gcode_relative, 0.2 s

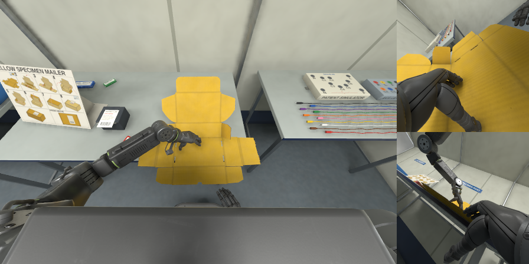R 192 -103 730, 73 44 -53, 45 27 85, 81, tips 13 -11 103, 18 89 104, 3 90 105, -11 91 102, -24 88 86. L 426 43 793, 1 -3 -100, -28 96 -4, 81, tips 12 11 102, 18 -89 104, 3 -90 105, -11 -90 102, -24 -88 86. Base. Head 0 57. Camera 118 1 1413, 54 0 -84, 0 -100 0

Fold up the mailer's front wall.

T1 G91 G1 X0.8 Y3.3 Z-4.4 A0.2 B-0.5 C-1.0 S80.6
T2 G91 G1 X0.0 Y0.4 Z0.0 A0.0 B0.0 C0.0 S73.4
